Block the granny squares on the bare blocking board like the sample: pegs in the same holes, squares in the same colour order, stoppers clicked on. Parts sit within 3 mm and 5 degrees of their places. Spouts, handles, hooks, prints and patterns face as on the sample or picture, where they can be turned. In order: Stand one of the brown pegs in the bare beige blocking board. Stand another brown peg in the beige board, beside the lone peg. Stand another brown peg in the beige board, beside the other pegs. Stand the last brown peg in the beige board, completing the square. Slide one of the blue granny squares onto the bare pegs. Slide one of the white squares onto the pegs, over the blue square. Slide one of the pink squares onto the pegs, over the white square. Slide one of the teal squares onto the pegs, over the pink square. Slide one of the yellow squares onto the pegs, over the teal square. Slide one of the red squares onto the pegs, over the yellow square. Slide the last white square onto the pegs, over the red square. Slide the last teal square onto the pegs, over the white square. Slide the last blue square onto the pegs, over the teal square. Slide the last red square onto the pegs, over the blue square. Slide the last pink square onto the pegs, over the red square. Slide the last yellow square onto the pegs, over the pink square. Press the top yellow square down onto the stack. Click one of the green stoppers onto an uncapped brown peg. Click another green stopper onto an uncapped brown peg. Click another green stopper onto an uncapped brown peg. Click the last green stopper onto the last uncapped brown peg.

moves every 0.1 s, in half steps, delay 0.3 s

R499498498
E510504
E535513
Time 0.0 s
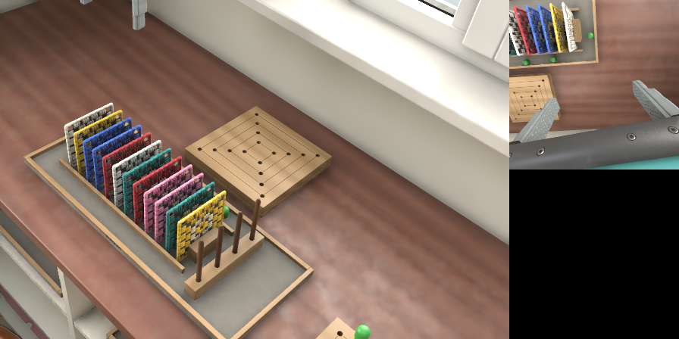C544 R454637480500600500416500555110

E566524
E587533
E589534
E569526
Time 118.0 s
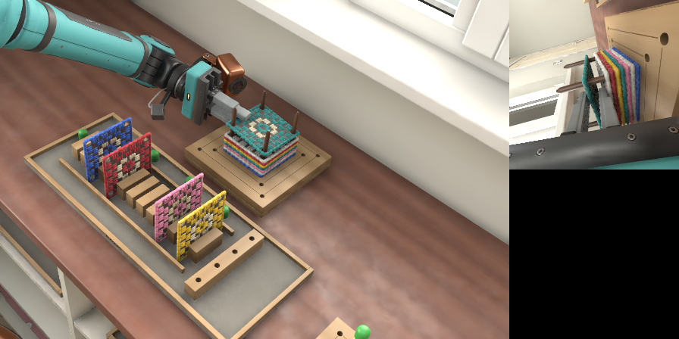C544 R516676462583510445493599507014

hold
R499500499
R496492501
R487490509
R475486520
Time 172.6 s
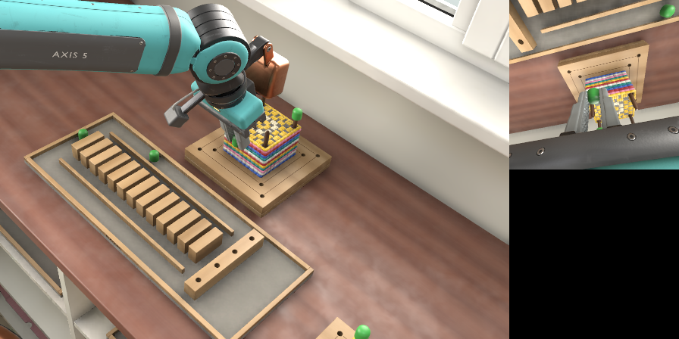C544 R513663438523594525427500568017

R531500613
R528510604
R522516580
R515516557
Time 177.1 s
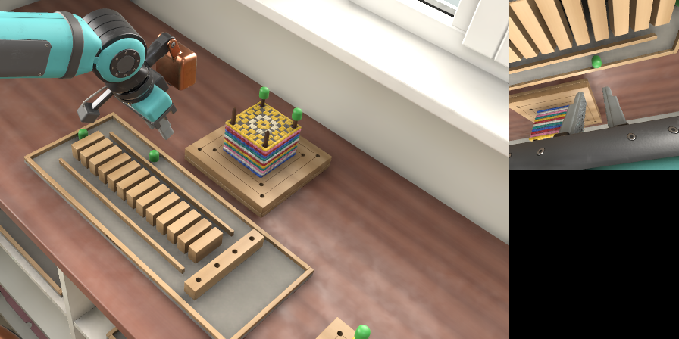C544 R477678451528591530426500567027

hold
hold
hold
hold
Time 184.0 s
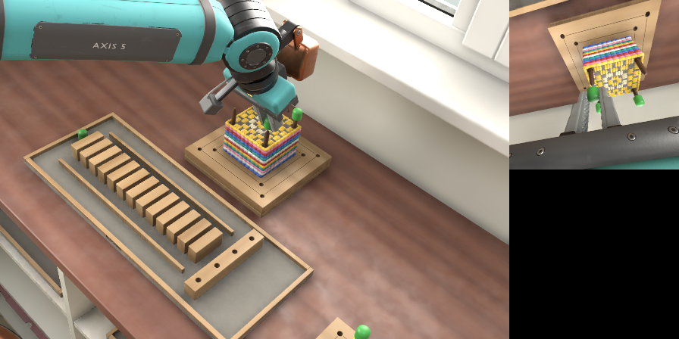C544 R525662445528591531426500567017

R500526500
R500520500
hold
hold
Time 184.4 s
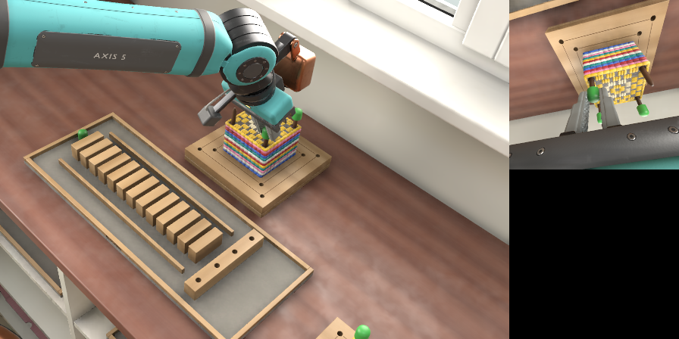C544 R525667445529591531426500567017

R499508501
R497498500499500501510
hold
hold
R496494498
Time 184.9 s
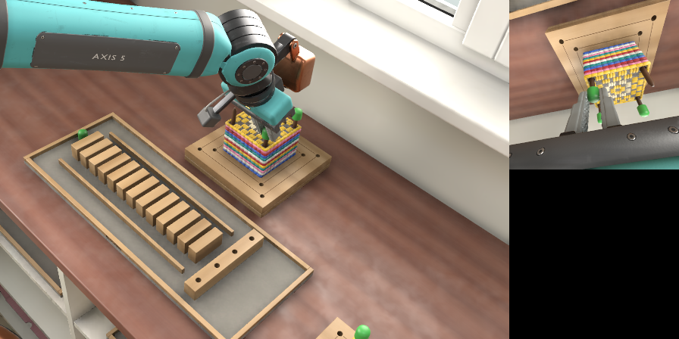C544 R525667445529590531426500567017

R496490498
R497476497
R497460500
R494442500500502500500
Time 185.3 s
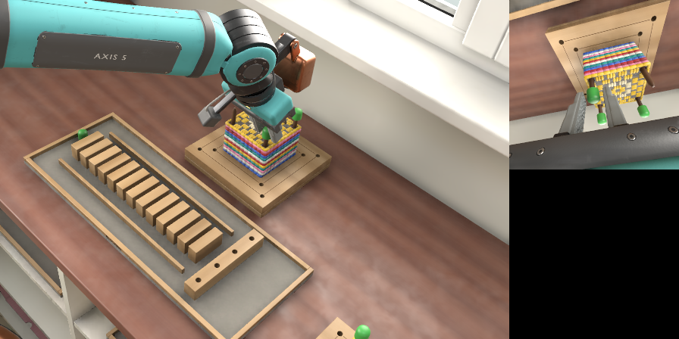C544 R525667445528591531426500567027

R489436502500506500500
R479448503500514500500
R467466506501524501500
R456486509500534503500
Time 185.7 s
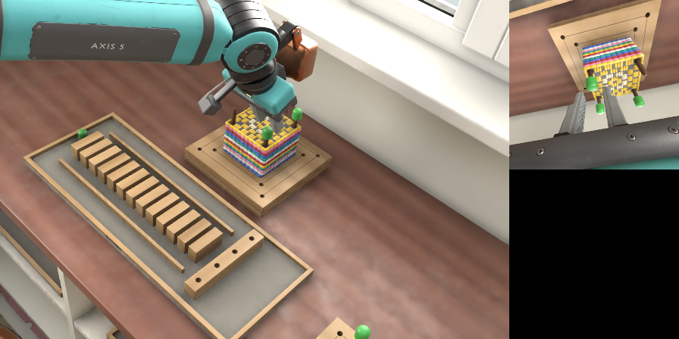C544 R525660445529591531426500568027

R445494512500542503500
R439494514500544503500
R436494513499546502500
R438496513499546502500
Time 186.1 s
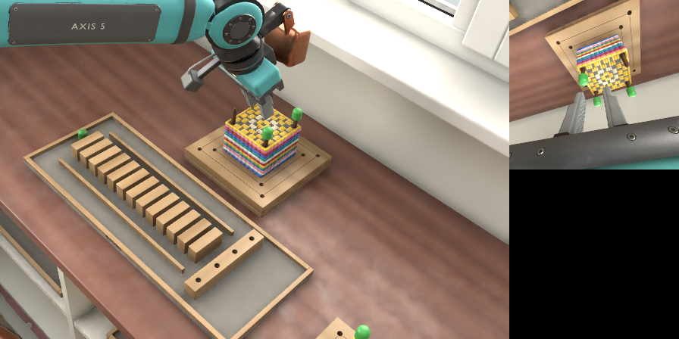C544 R519655447532591526438499579027

R437496512499546502500
R435496513501546503500
R432498512501546504500
R425506515501546504500
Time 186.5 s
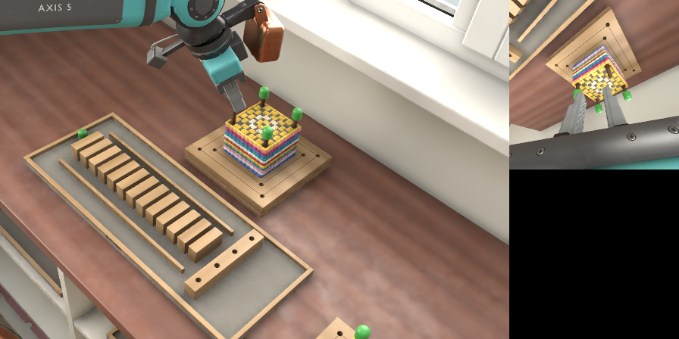C544 R508654449537592516463499593027

R417516518499548504500
R402528522500548502500
R391536524500546502500
R385542527500546504500
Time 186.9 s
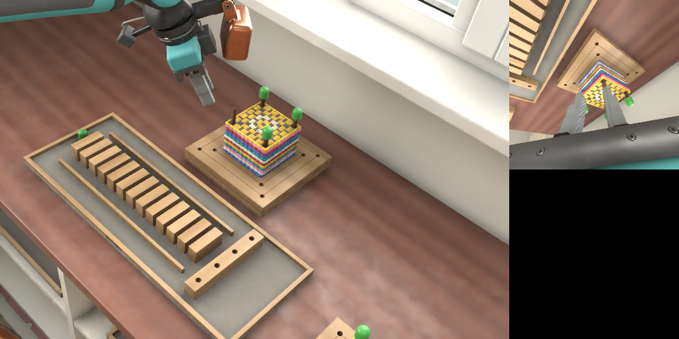C544 R496655452538592505491498600027

R382548527500546504500
R379550528499546504500
R377550528499546504500
R377550529499546504500
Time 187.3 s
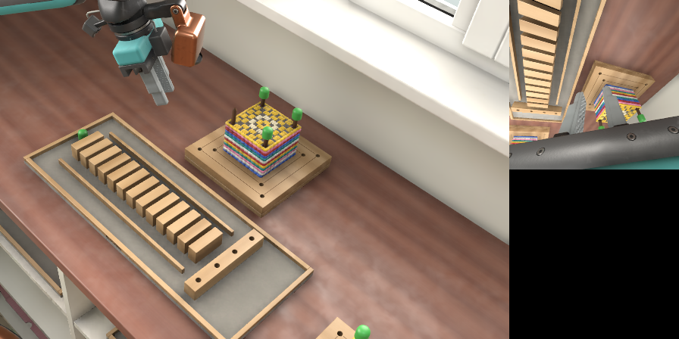C544 R477662456537593494520498598027

R382552528501546504500
R391562522500542504500
R402570515500538504500
R428568507501528504500
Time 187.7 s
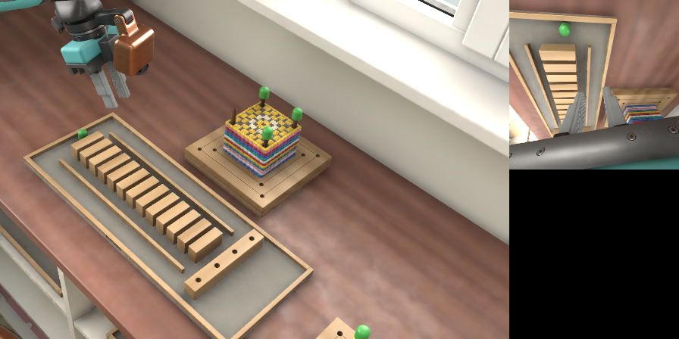C544 R456671462533593484547499588027

R452554503501520504500
R476532499
hold
hold
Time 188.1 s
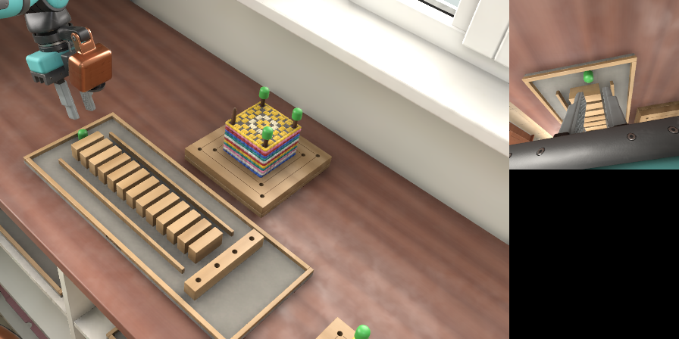C544 R440683464527593477565499576027

hold
hold
hold
hold
R501500499
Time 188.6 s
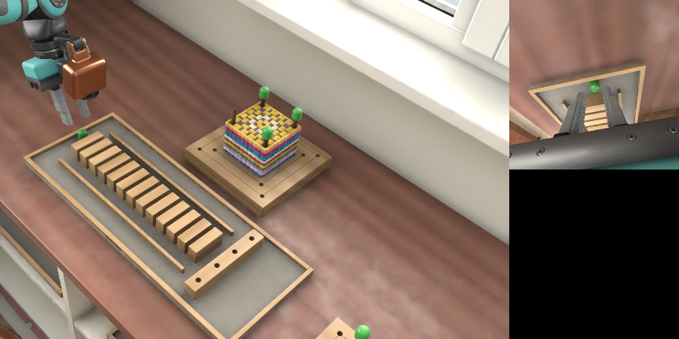C544 R438686464525594477567500574027

hold
hold
R500498497
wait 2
R502508496
R506518492
R510528491
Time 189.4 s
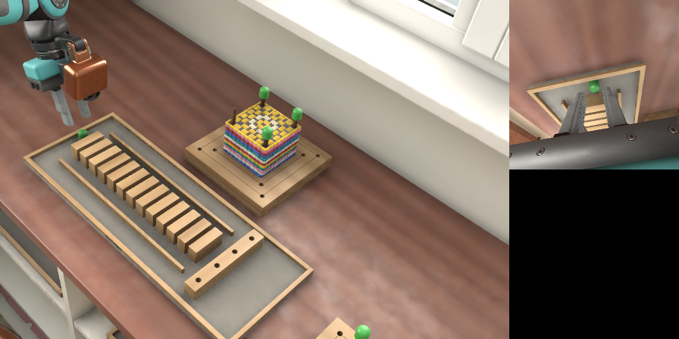C544 R438686464525594477567500574027

R510530491
R509528492
R506524492
R503514494
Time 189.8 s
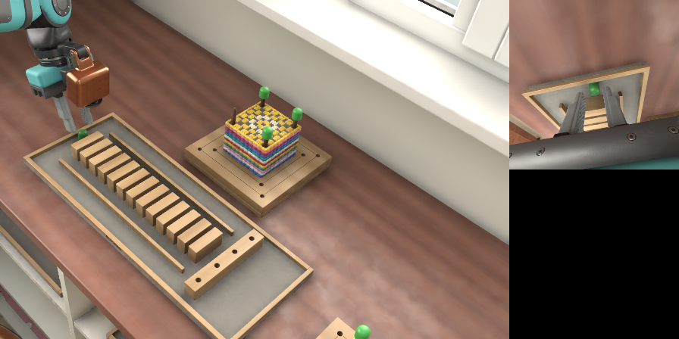C544 R439690463525594477567500574027

R502506496
hold
R500498497501502499473
hold
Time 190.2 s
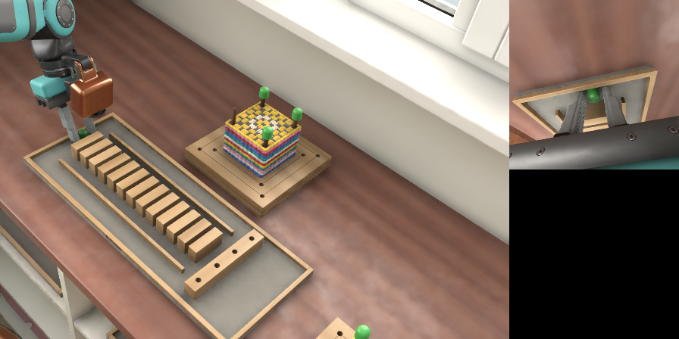C544 R440694462525594477567500574027

hold
R500498500500500500500
hold
hold
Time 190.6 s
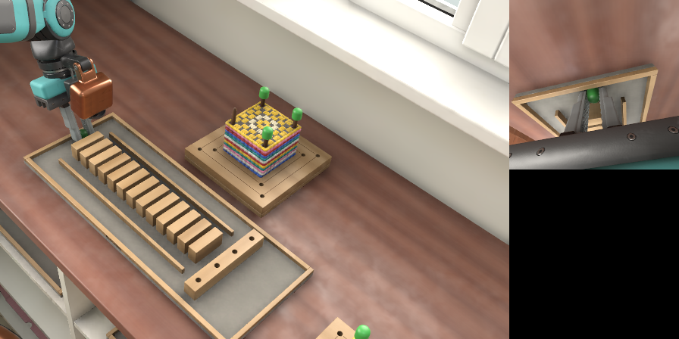C544 R441694462526594477568500574017

R499498499
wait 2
R497480500
R496462501
R493436507
R492424512
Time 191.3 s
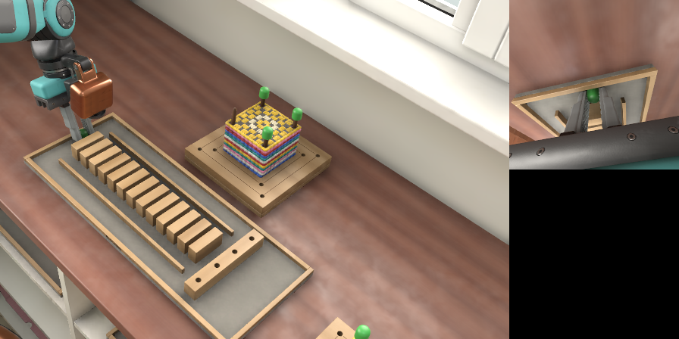C544 R441694462526594477568500574017

R508422509
R531430504
R564434496
R590436491
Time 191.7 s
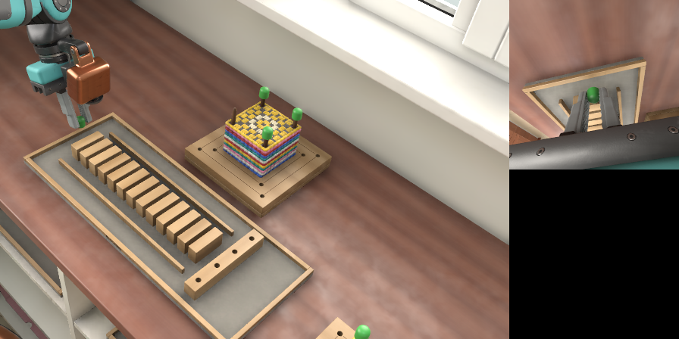C544 R440685464526594477568500574017

R602434487
R610434486
R612436486
R614440485
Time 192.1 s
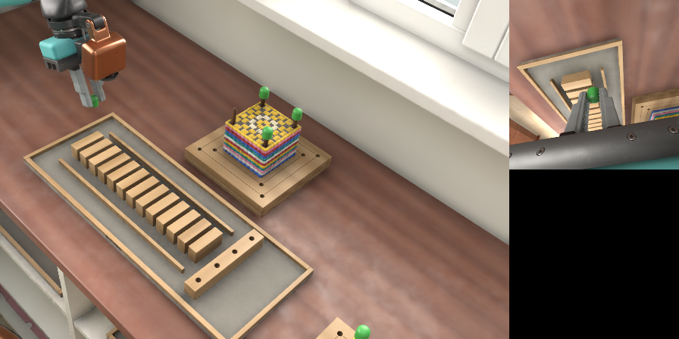C544 R449673464525594477568500574017

R617450485
R622464485
R625480485
R627494484
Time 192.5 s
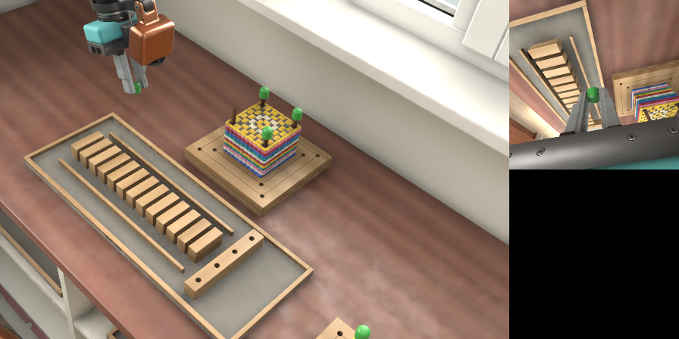C544 R469661462525594477568500574017

R622504485
R614512488
R591518490
R564520493
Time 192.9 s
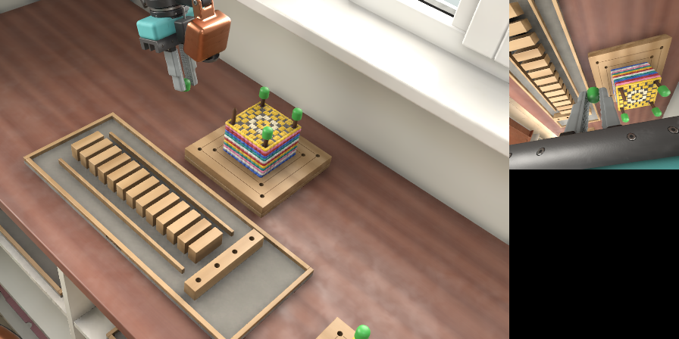C544 R491657459525594477568500574017

R533512494
R511506498
hold
hold
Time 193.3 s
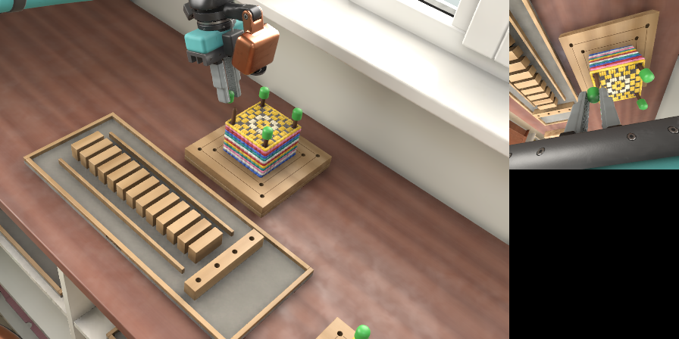C544 R509660457525594477568500574017

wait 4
R496496501
hold
hold
hold
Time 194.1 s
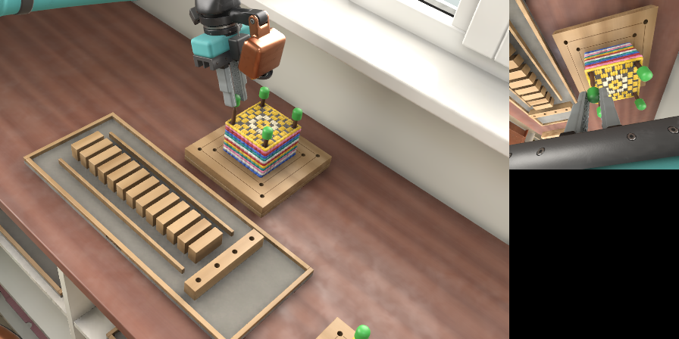C544 R510661457525594477568500574017

R500508497
R500520497
R500528497
R499528499
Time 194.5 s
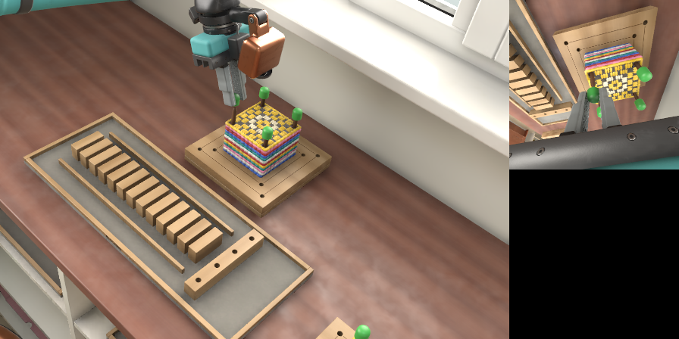C544 R510661457525594477568500574017

R500528497
R499526496
R497520497
R499520499
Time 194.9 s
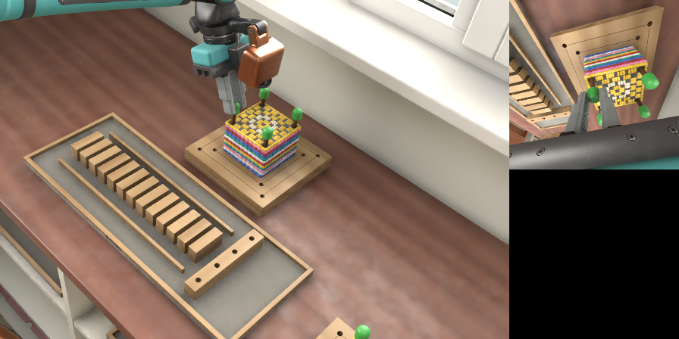C544 R510666457525594477568500574017

hold
hold
hold
R499508499
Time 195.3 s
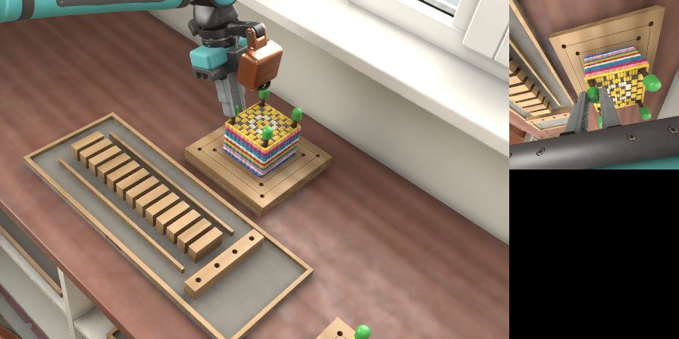C544 R510666457526594477567499574017

R499500499500500503510
R499498499
R497494497
hold
R496492498
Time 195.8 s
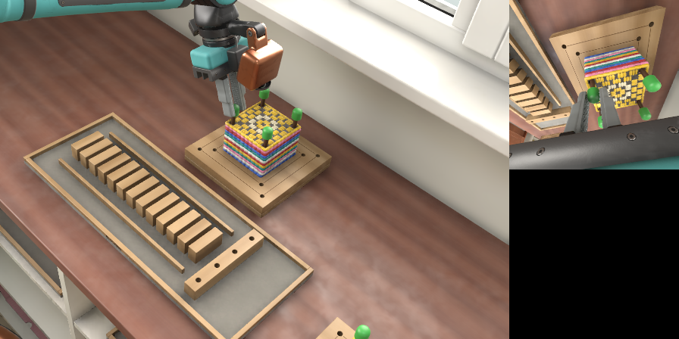C544 R510667457526594477568500574027

R497484500
R497470500
R496452501
R493440504
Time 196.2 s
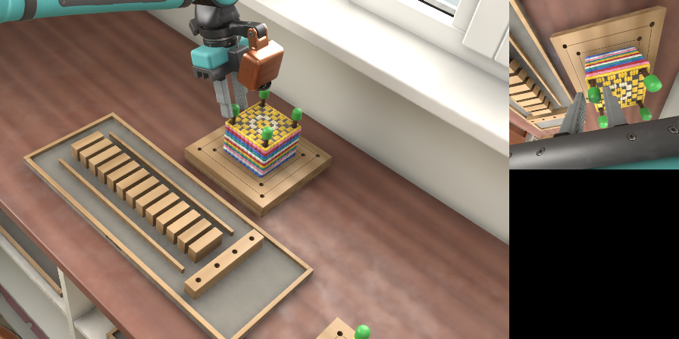C544 R510666457525594477568500574027

R482440513
R471448524500500500518
R457456536
R450462543
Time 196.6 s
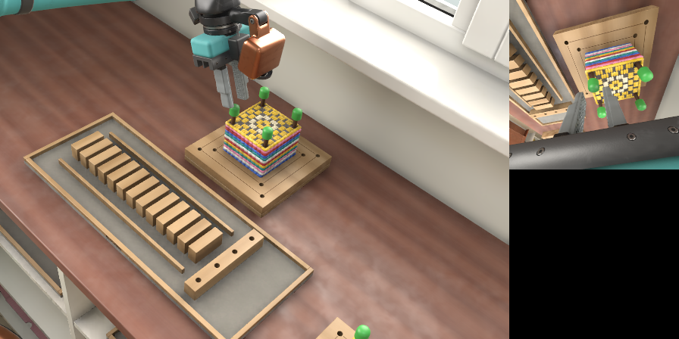C544 R510660457525594477568500574027

R453470540
R465478530
R479488516
hold
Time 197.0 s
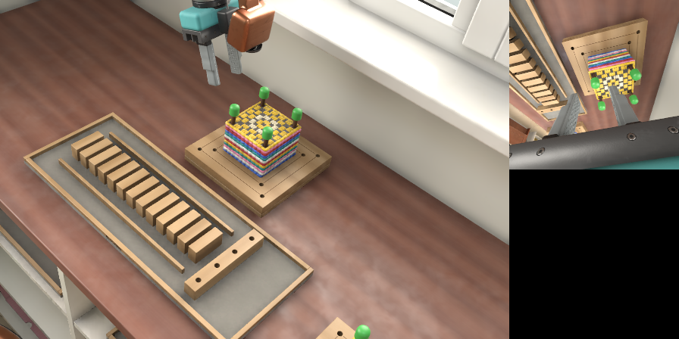C544 R504651463525594477568500574045

hold
hold
hold
hold
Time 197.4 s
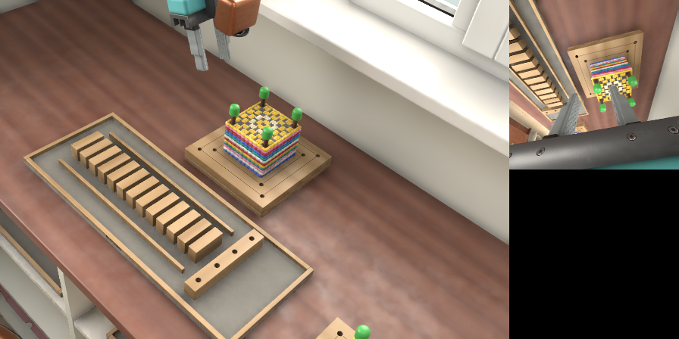C544 R499649467525594477568500574045

hold
hold
hold
hold
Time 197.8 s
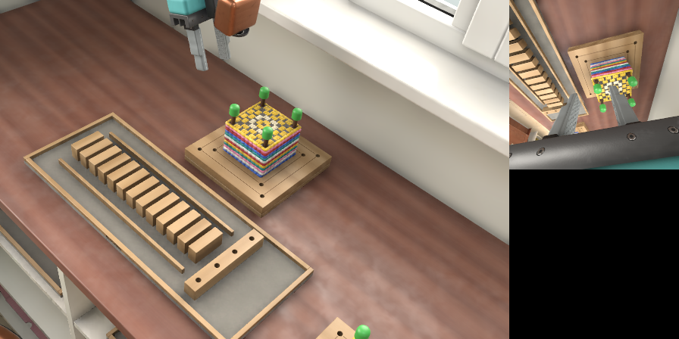C544 R499649467525594477568500574045

hold
hold
hold
hold
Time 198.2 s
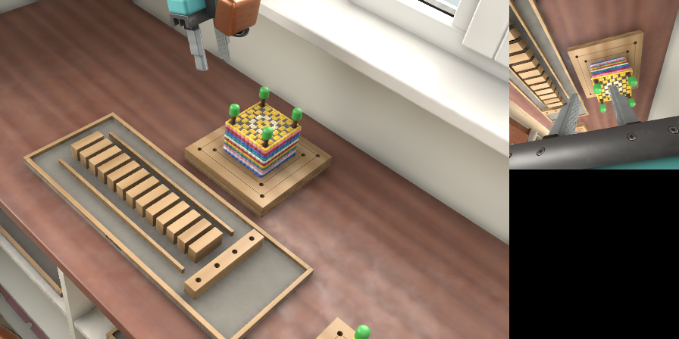C544 R499649467525594477568500574045

done
